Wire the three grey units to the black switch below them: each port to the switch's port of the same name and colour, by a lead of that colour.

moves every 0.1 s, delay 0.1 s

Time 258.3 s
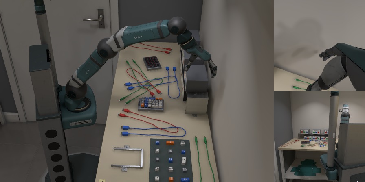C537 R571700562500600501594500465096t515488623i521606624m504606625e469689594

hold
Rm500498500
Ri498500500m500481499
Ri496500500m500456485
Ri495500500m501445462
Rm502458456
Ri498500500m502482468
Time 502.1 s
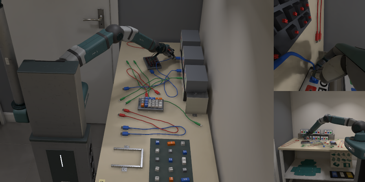C537 R564778724574567501504494600000t521538624i523554626m506544571e474695642

R514502496t496511496i496484493m500500497
R515501496t497508497i499485494m500500497
R514502496t495506498i496487495m500500497
Ri498488496m500500497
Rt497506499m500500497
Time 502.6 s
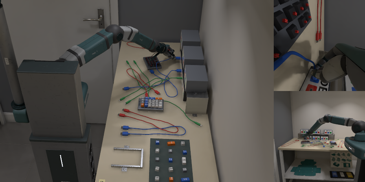C537 R564779723573568500505494600000t519539623i518556626m506544566e474696642

R515500496t497505499
R509500497501500498500t497501499i499494497m500500501
R504500499t497493500i499505499m500500506
R503499500501500499500t497487501i498512499
R503499499t497485501i498513499m500500505
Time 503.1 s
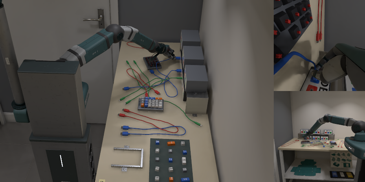C537 R563779723574567501504494600000t518538623i517557625m507544568e474695642

R503498500t497486501i497514500
R503498501t499495500i497513501m500500502
R500501501500500500500i499505500m500500502
Rt500502500i500499500m500500502
Ri500497500m500500502
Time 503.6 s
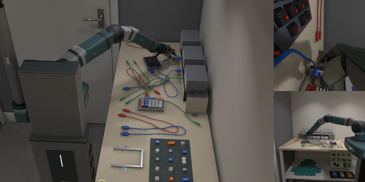C537 R564779723574567501504493600019t515524624i515572625m507544572e474695642

hold
Ri500498500
R501499499
hold
R503499498
R502499498
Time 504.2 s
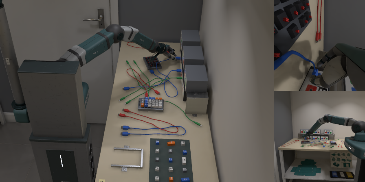C537 R564779724574567501504493600016t515525624i515569625m507544573e474695642

hold
hold
R495493500i500501500
R490486500500499500500t500499500i500500501
R483478501500498500500
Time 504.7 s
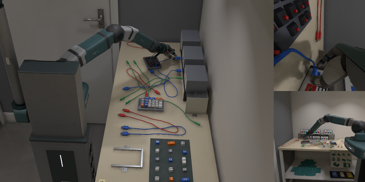C537 R563777723574567501504493600017t515525624i515570625m507544573e473691641

R480476501500498500500i500499500
R481478501500498500500
R485483500500498500500
R492491500
hold
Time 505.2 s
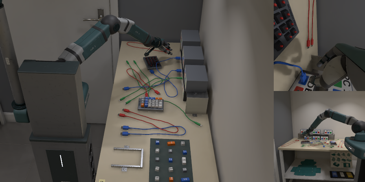C537 R555768724574567504501493600017t515524624i515569625m507544574e469681640

hold
R500500500
R499500499500501501500
R497499496502503504500
R494499492505506509500
R491498486508511514500
